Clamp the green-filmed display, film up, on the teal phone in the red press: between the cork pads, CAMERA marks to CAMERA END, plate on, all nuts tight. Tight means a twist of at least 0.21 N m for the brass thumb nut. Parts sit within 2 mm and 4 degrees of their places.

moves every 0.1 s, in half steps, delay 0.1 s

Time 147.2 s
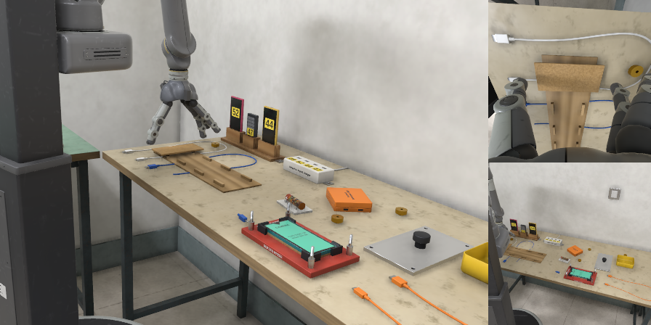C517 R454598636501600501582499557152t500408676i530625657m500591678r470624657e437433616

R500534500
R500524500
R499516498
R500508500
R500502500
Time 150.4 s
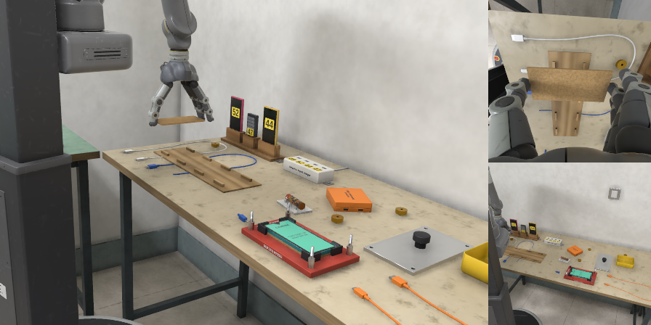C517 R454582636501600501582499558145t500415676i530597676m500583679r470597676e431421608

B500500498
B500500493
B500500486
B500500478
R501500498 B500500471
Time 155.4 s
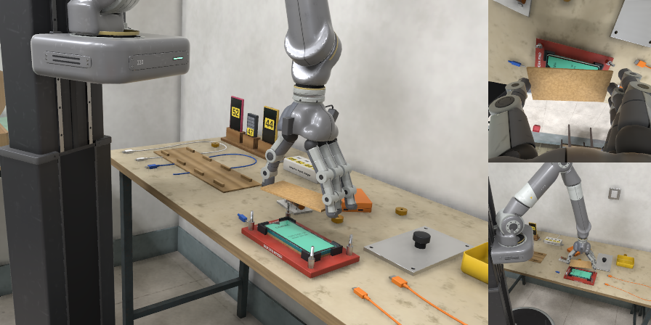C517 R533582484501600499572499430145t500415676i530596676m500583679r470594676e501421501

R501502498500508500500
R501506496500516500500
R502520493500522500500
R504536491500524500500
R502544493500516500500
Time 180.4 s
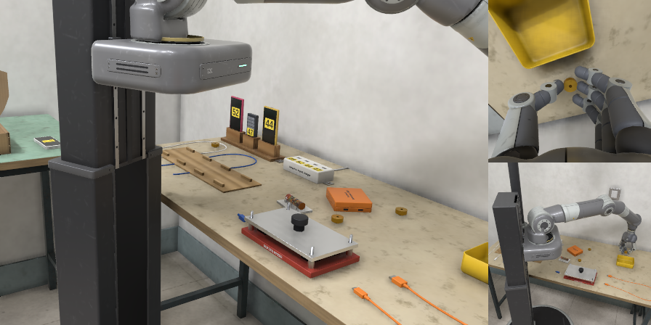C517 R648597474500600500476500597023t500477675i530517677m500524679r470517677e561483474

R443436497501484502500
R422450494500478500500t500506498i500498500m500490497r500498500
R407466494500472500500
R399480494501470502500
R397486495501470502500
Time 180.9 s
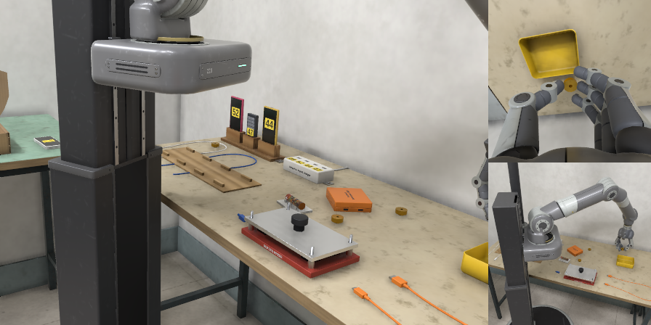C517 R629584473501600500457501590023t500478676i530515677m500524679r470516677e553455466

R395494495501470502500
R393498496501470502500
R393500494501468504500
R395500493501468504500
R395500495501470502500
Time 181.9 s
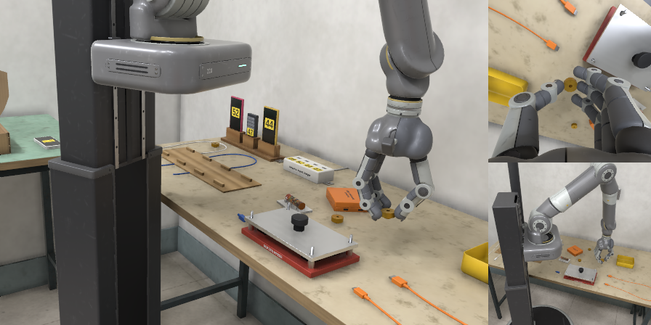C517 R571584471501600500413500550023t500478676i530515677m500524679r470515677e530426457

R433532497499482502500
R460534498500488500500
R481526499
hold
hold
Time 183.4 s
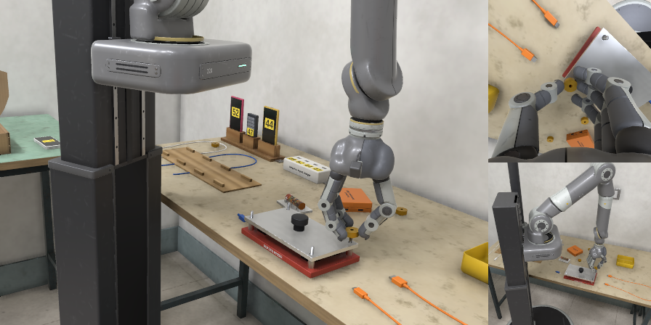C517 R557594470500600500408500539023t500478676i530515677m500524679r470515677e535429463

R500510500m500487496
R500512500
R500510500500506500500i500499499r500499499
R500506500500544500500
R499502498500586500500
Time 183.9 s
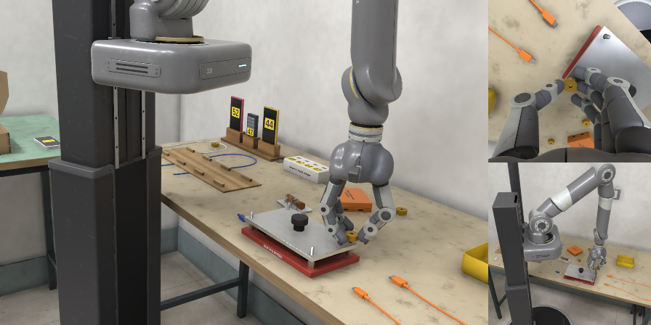C517 R557596470500600500410500545022t500478676i530514677m500523679r470514677e537430464

R499502498500604500500
R499502498500608500500
R499502498500608500500
R499502498500608500500
R499502498500608500500
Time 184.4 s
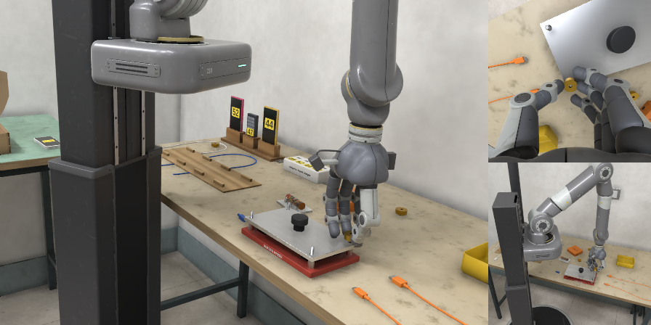C517 R557596470500600500488500599022t500478676i530513676m500523679r470513676e539430469

R498502501500606500500
R498502501500606500500
R500502500501608502500
R500502500501608502500
R500502500500606500500
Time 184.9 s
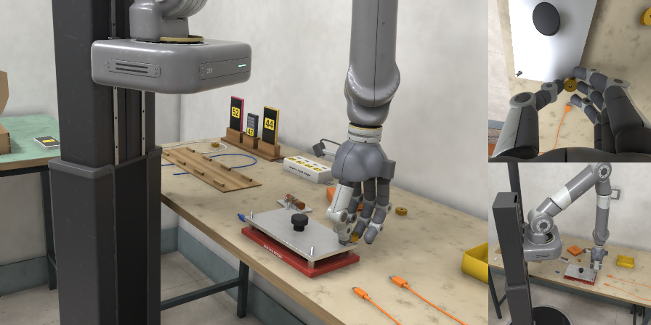C517 R557596470500600500578500562022t500478676i530513676m500523679r470513676e540430473

R500502500498608501500
R500502500498608501500
R500502500500608500500
R500502500500606500500
R500502500500606500500
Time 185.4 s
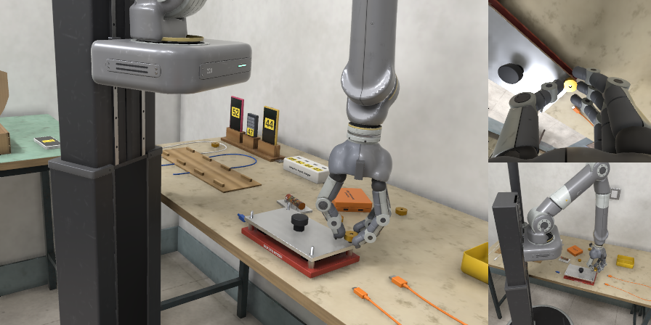C517 R557596470500600500594500466022t500477676i530513676m500523679r470513676e541430477

R501502502500608500500e508504523
R500502500500608500500
R502502499500608500500
R502502499500608500500
R500502500500608500500
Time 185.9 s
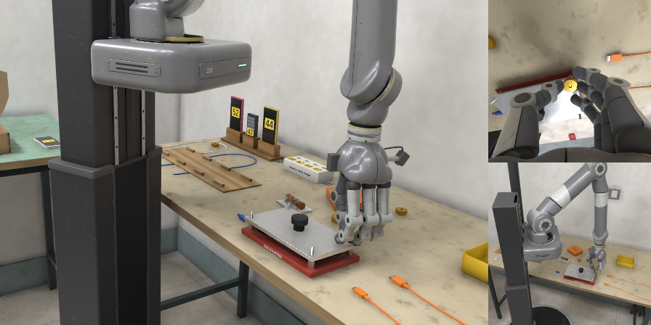C517 R557596470500600500520500402022t500477676i530513676m500523679r470513676e543430483

R502502499500606500500
R502502499498606501500
R502502499498608501500
R502502499500608500500
R501502498500608500500
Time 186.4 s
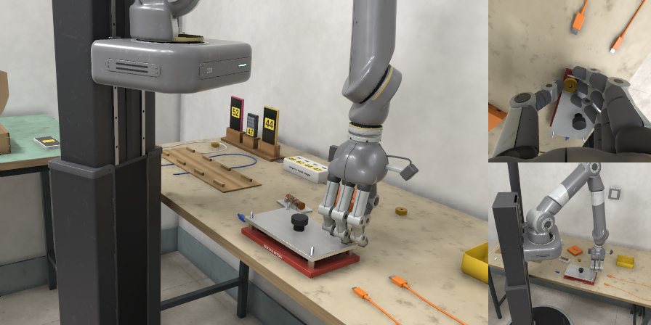C517 R557596470500600500427500432022t500477676i530513676m500523679r470513676e545432496

R501502498500606500500
R499502498500604500500
R499502498500604500500
R499502498498602501500
R499502498498602501500
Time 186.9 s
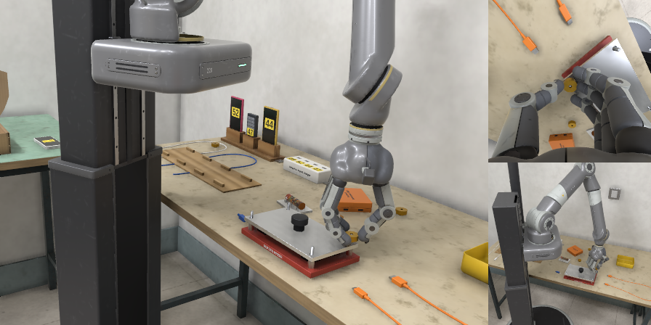C517 R557596470500600500403500525022t500477676i530513676m500523679r470513676e547437508

R499502498500602500500
R499502498500600500500e505530548
R499502498500572500500e503532551
R500502500500530500500
hold
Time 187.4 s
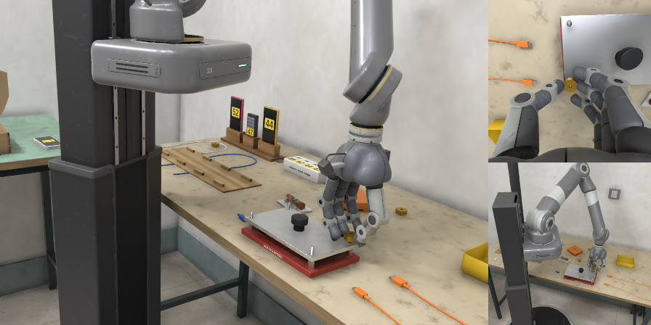C517 R557596470500600500450500587022t500477676i530513676m500523679r470513676e548443520

hold
R500500500
hold
hold
hold
hold
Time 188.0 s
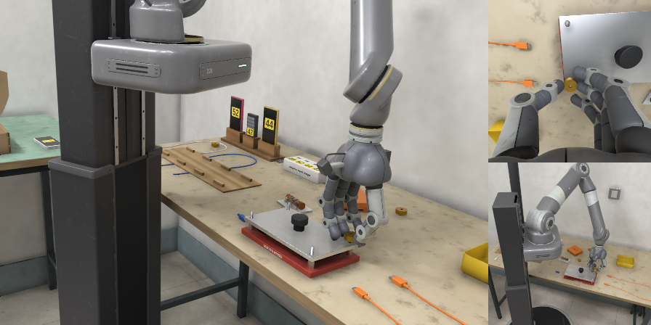C517 R557596470500600500451499587022t500478676i530513676m500523679r470513676e548443520

R500500500
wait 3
R499502498500494500500t500505498m500492498
R499502498500486500500t500501500m500499500
R499502498500470500500t500499500i500501500m500501500r500501500
R500502500500450500500t500497500i500503500m500502500r500503500
R500502500500426500500t500496500i500505500m500503500r500505500
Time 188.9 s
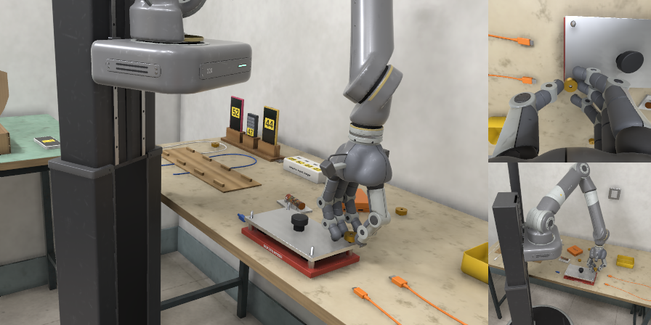C517 R557596470500600500440499580024t500477676i530513676m500525679r470514676e548442519

R502500501499408498500t500494500i500509501m500505500r500509501
R502500501499400498500t500493499i500511501m500505499r500511501
R500500500500398500500t500495500i500510502m500502499
R501500502500398500500m500500499r500506501
R501498502500398500500t500499500
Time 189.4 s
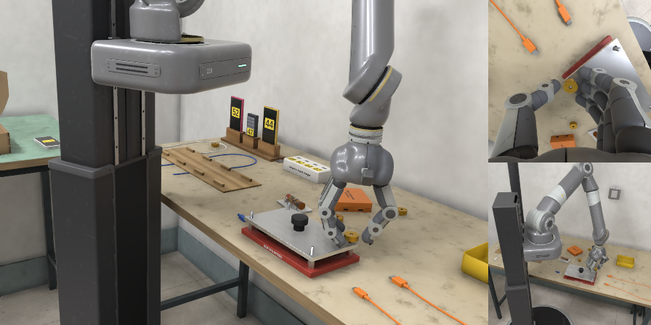C517 R557597470500600500400500507037t500470676i530525677m500530679r470525677e548439512

R498498501500398500500r500502501
R499500502500398500500i500501500m500499500
R499500502500400500500
R498500501500398500500r500501500
R498500499500398500500
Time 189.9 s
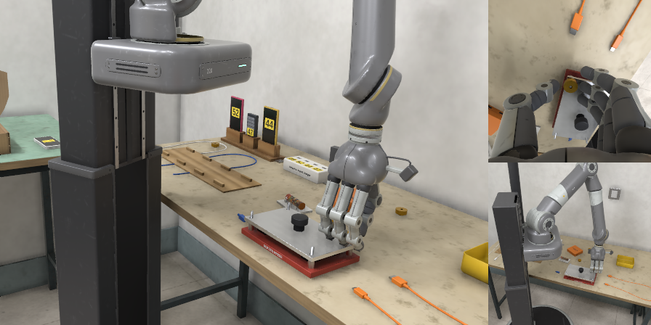C517 R557597470500600500439500421036t500469676i530528678m500529678r470528678e546434502

R496500499501398502500
R498500501502400501500
R498500501502400499500
R498500499500398500500
R498498499500400500500
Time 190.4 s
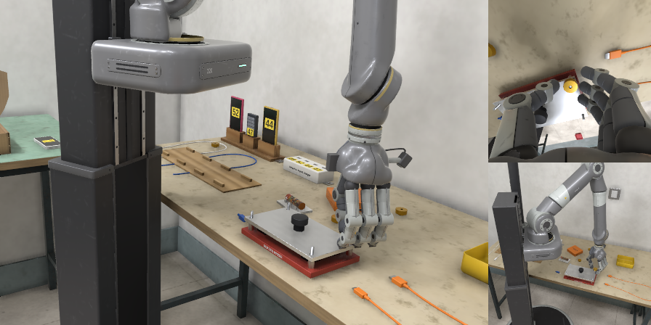C517 R557597470500600500532500405036t500469676i530528678m500528678r470529678e544431487

R500500500500400500500
R499500498500398500500
R499500498502400501500
R499500498501400502500
R499500498500400500500
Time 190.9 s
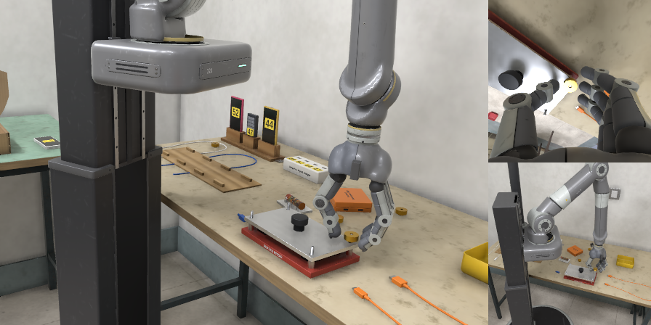C517 R557597470500600500597500474036t500469676i530528678m500528678r470529678e542430479

R499500498500400500500
R499500498500400500500
R499500498500400500500
R500500500500400500500
R502500499500400500500
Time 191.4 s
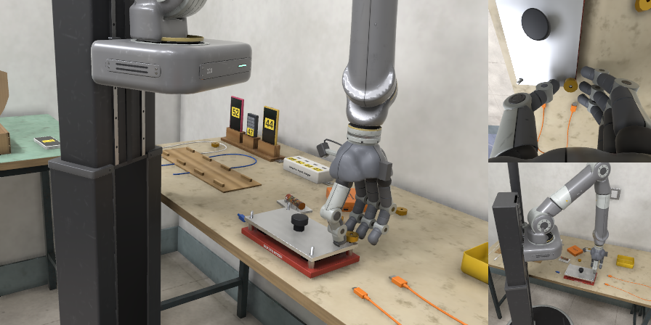C517 R557597470500600500575500566036t500469676i530528678m500528678r470529678e541430475

R501500498500400500500
R502500499500400500500
R502500499500398500500
R502498499500398500500
R502498499500400500500e498500492
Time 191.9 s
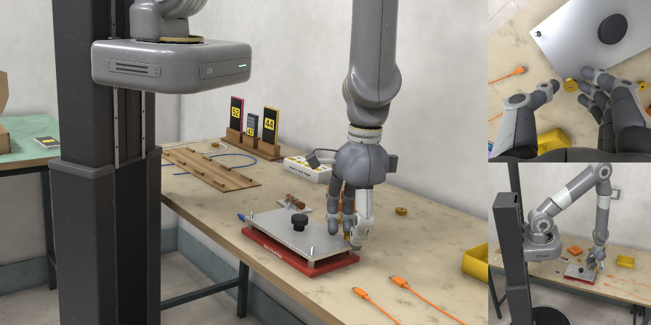C517 R557597469500600500486500599036t500469676i530528678m500528678r470529678e540430472

R502500499500400500500
R501500502500400500500
R501500502500406500500
R501500502500442500500
hold
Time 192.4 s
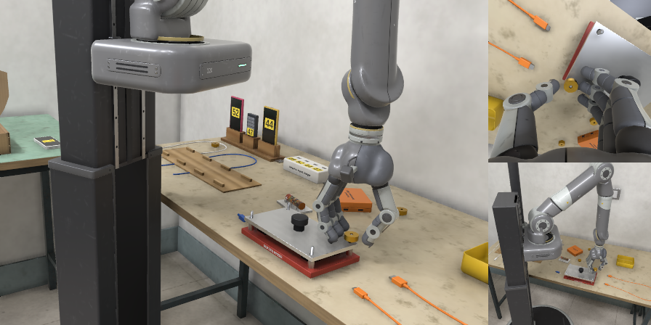C517 R557597470500600500411500546036t500469676i530528678m500528678r470529678e539430468

hold
hold
Rt500505500i500495500m500495500r500496500
Rt500512500i500488500m500487500r500488500
Rt500512500i500488500r500488500
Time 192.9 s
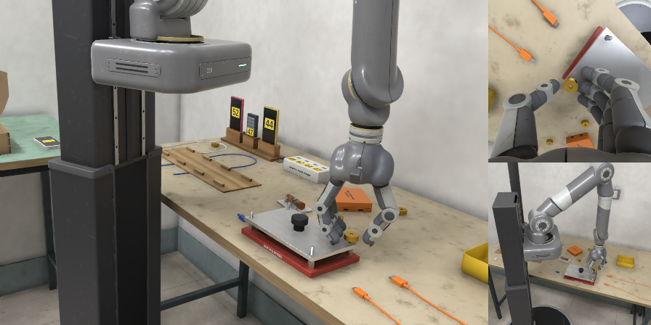C517 R557597470500600500408500538035t500469676i530528678m500528678r470528678e539430468

Rt500500499i500501499m500500499r500501499
Rt500500498i500504499m500499498r500504499
Rt500503497i500503499m500497497r500504499
R499500498500506500500t500506497i500499499r500499499
R499500498500544500500t500507498i500496499m500493498r500496499
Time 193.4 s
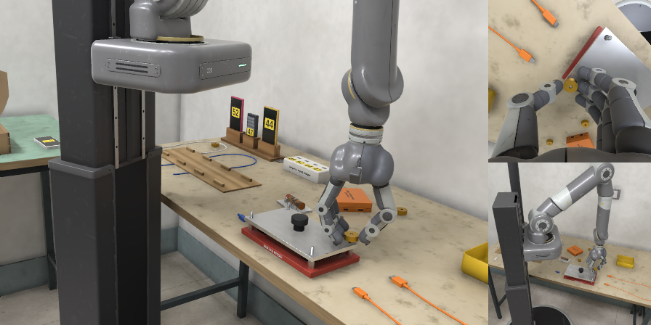C517 R557597470500600500408500539025t500476675i530523677m500525678r470523677e539430468

R499500498500586500500
R499498498500604500500
R498498501500606500500i500498500m500492498
R498500501500606500500t500505499r500499500
R498500501500604500500
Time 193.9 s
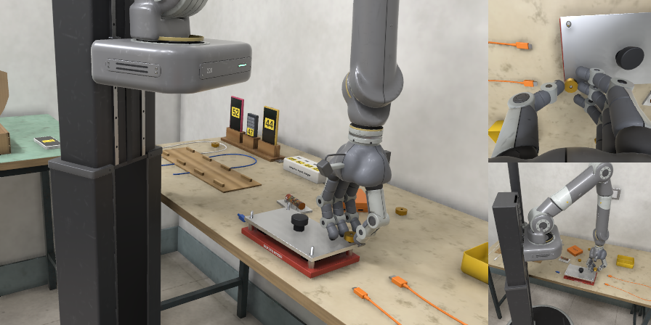C517 R557597470500600500459500591023t500478674i530519677m500525678r470520676e540430471

R498500501500604500500i500499500r500499500
R498500501500604500500t500506498m500492498r500499500
R500500500500604500500i500499500
R500500500500606500500m500491498r500499500
R500500500500606500500
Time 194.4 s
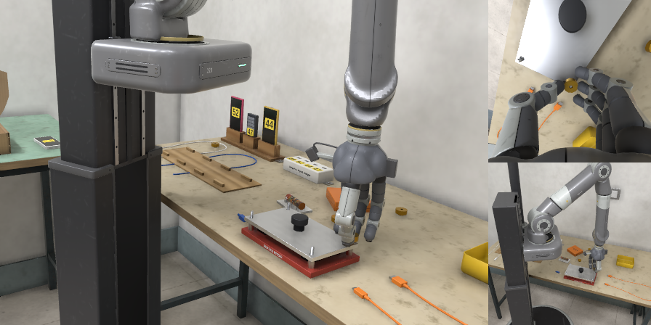C517 R557597470500600500556500583023t500478675i530518677m500524678r470519676e541430474

R500500500500604500500
R501500502500604500500i500499500
R501500502500606500500t500507498
R500500500500604500500e506502523
R500500500500604500500
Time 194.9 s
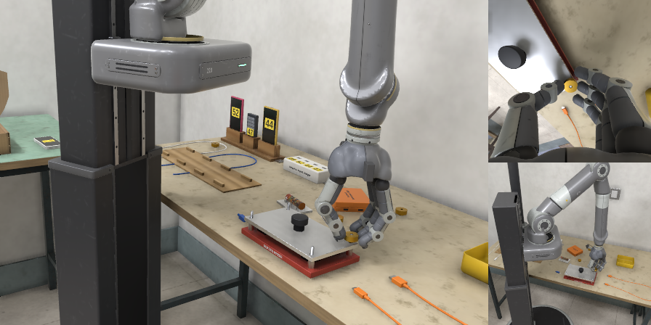C517 R556597470500600500600500495022t500478675i530517677m500524679r470518676e541430478

R502500499500610500500
R502500499500608500500
R502500499500604500500
R502500499500604500500
R502502499500604500500
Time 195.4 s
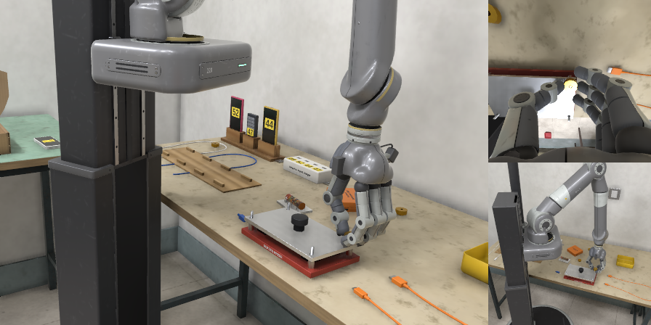C517 R557597470500600500548500412022t500478675i530516677m500524679r470518676e544431486

R502502499500606500500r500499500
R502500499498606501500
R502500499498604501500
R499502498500604500500
R499502498500606500500
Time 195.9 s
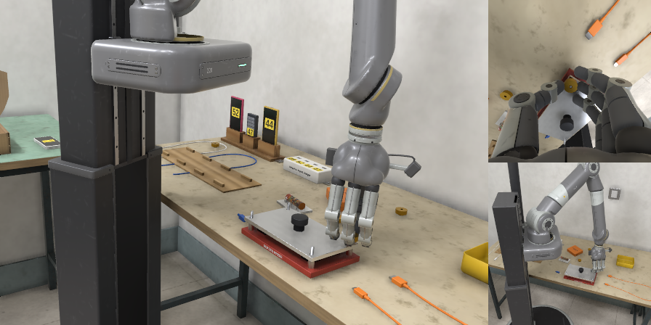C517 R557597471500600500450500413022t500478675i530516677m500524679r470517676e546434500

R501500498500604500500
R499500498500600500500e504520545
R499500498500600500500
R499500498498600501500
R499502498500600500500
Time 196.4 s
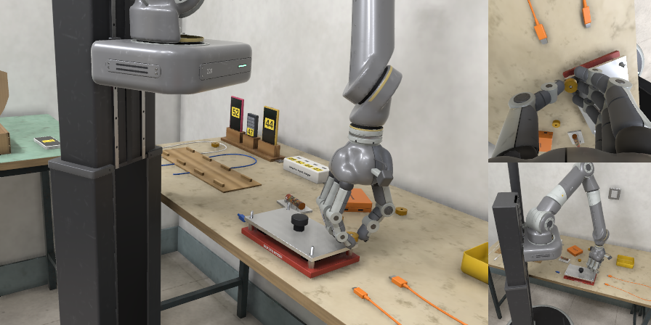C517 R557597470500600500400500495022t500478675i530516677m500524679r470517676e548439512

R499500498500602500500
R498502499501602502500m500490497e504528546
R498502499501600502500e504558584
R500500500500572500500e500556583
R500500500498530499500
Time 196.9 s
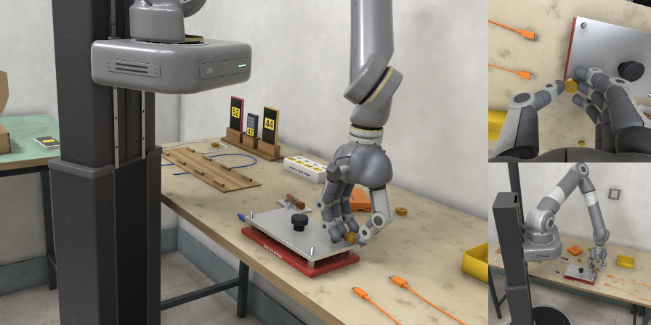C517 R557597469499600501440499580022t500479675i530516677m500524679r470517676e549447525

hold
R500502500500500500500
hold
R500500500t500506498i500499500
R500500500500496500500t500503499m500495499
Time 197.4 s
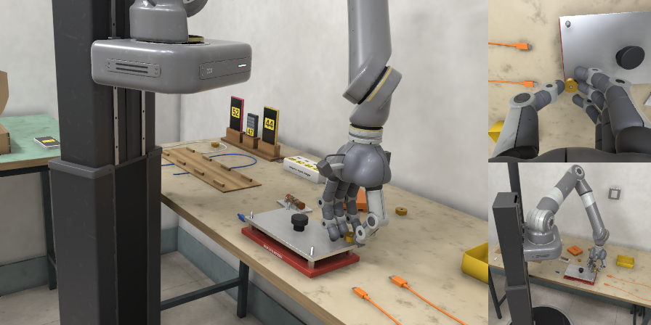C517 R557597469500600500451500587022t500479675i530516677m500524679r470517676e548450531

R500500500500492500500t500499500i500501500m500501500
R500500500500478500500t500498500i500502500m500502500r500502500
R500500500500458500500t500497500i500504500m500503500r500503500
R501500502500436500500t500496500i500505500m500504500r500505500
R502500501500416500500t500494501i500509501m500504500r500507501
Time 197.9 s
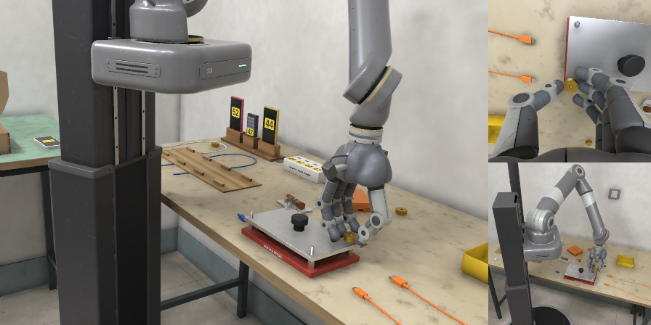C517 R557597470500600500436500577027t500477675i530517677m500527679r470518676e548449529

R502500501500406500500t500494500i500508501m500502499r500507501
R500500500500404500500i500507501m500500499r500506501e500488484
R498500501500404500500t500497500r500504501
R499500502500404500500
R501500502502402499500
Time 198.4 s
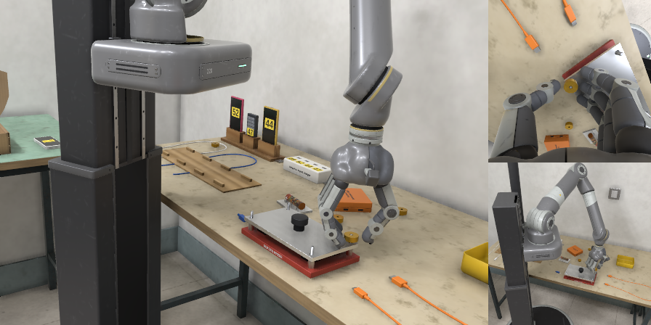C517 R557597470500600500400500500036t500470675i530527678m500529678r470527677e548446525

R500500500500402500500r500501500
R498498501500404500500e499488482
R497498503500404500500
R499500502500404500500
R499500498500404500500
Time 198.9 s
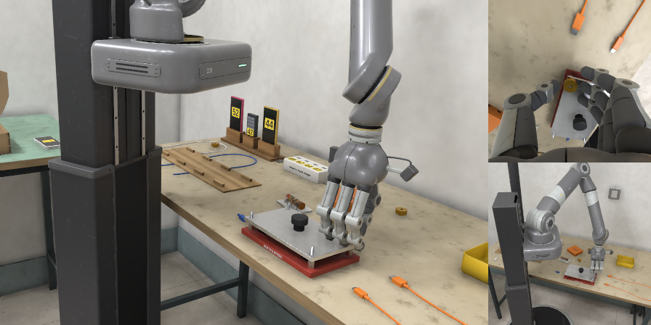C517 R557597471500600500441500419036t500470675i530528678m500529678r470528678e548442518

R498500499500402500500
R496500501501402502500
R498500501501404502500
R499500498502402499500e497486468
R498500499502398499500
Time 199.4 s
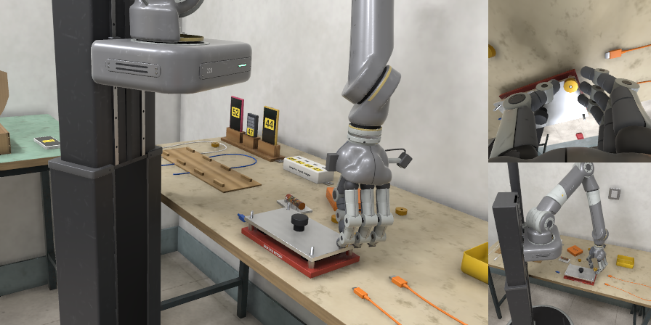C517 R557597471500600500530500405036t500470675i530528678m500529678r470528678e547437510

R498498499500398500500
R498498499500400500500
R499500498500400500500
R499500498500398500500e494488454
R499500498500398500500
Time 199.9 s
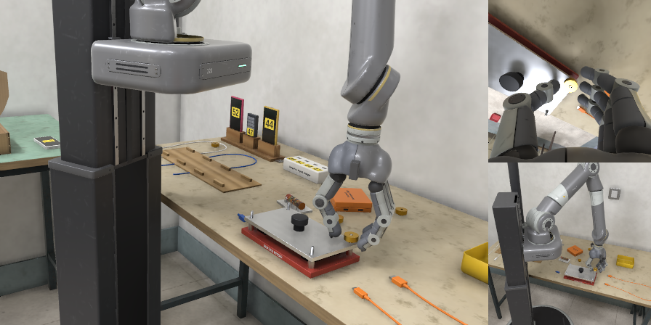C517 R557597470500600500596500472036t500470675i530528678m500529678r470528678e546433498

R499500498500400500500
R499500498500400500500
R499500498501398502500
R501500498501398502500
R502500499502400499500
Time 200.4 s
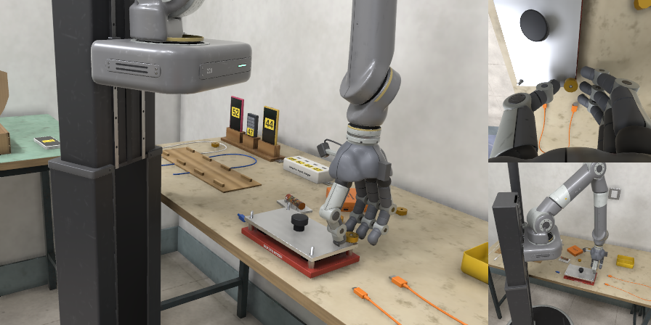C517 R556597470500600500576500565036t500470675i530528678m500529678r470528678e543431485

R502500499502400499500
R501500498500400500500
R502500501500400500500
R502498501500400500500
R501498498500400500500
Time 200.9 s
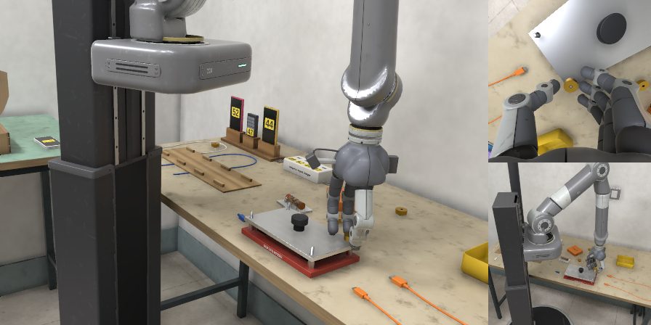C517 R557597470500600500488500599036t500470675i530528678m500529678r470528678e542430478

R500500500500400500500e498500494
R501500502500408500500
R501500502500416500500
R500500500500434500500
R500500500500468500500
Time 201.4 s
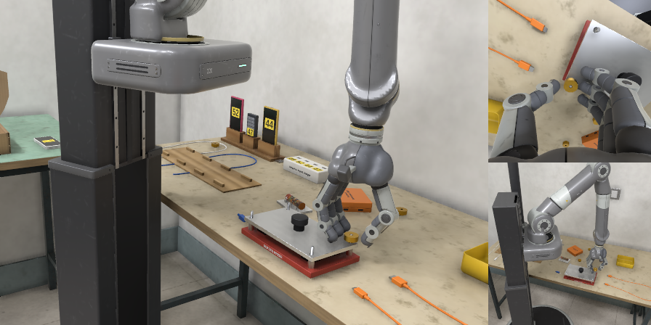C517 R557597470500600500414500551036t500470675i530528678m500529678r470528678e541430475

hold
hold
hold
Rt500506500i500493500m500492500r500493500
Rt500511500i500489500m500488500r500489500
Ri500489500m500488500r500489500
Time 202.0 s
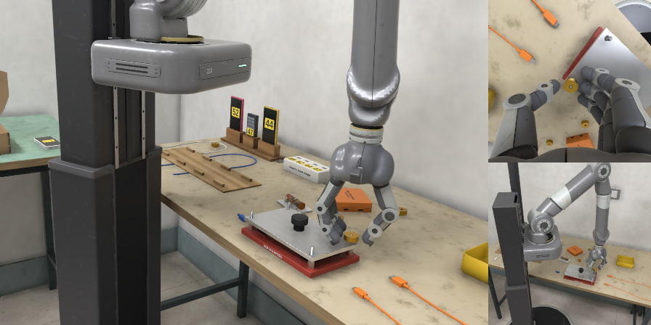C517 R557597470500600500408500538034t500470675i530527678m500528678r470527678e541430475

Rt500499500i500502500m500500499r500502500
Rt500499499i500504500m500499498r500504500
Rt500503497i500503499m500497497r500503499
R500500500500520500500t500506497i500499499m500495498r500499499
R499500498500562500500t500507498i500496499m500493499r500496499
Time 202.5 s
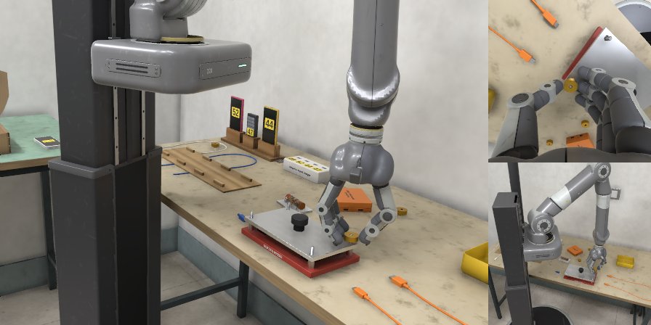C517 R557597470500600500408500539026t500476675i530523678m500525678r470523678e541430475

R499500498500594500500m500493499
R500500500500606500500
R498500501500606500500t500505499i500498500m500492498r500498500
R498500499500606500500r500498500
R498500501500606500500m500492498
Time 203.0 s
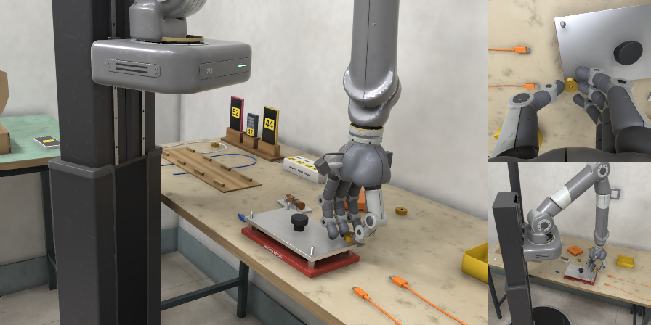C517 R557597470500600500467500594023t500478674i530519677m500524678r470519677e541430477

R498500501500604500500t500506499i500499500m500491498
R500500500500604500500i500499500r500499500e506502523
R500502500500604500500
R501502502500604500500t500506498i500498500m500490497r500498500
R500500500500606500500t500507498
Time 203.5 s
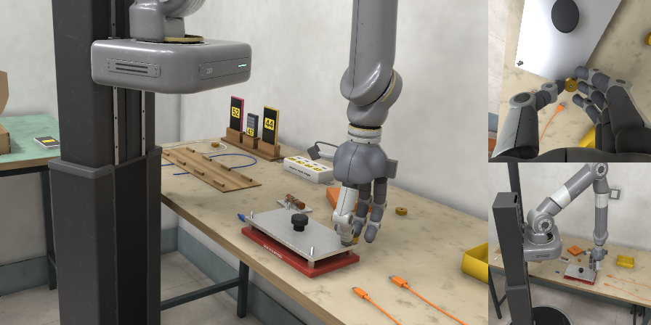C517 R557597470500600500563500578022t500479675i530517677m500524679r470517677e542430481

R500502500498606501500
R501502502498606501500e513510555
R501500502500604500500
R500502500500604500500e511514557
R500502500500604500500
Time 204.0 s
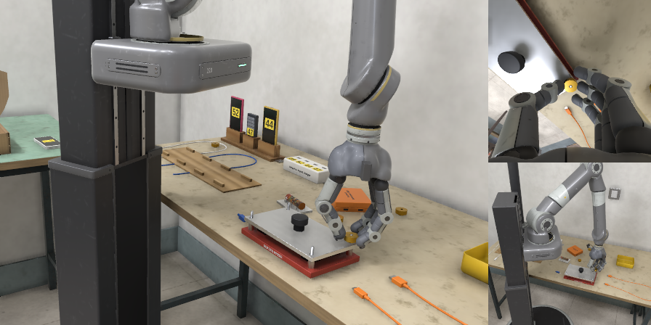C517 R556597470500600500599500487022t500479675i530516677m500524679r470516677e545432493

R502500499500604500500
R502502499500604500500
R502502499498604501500e505518548
R502502499498602501500
R502502499500600500500
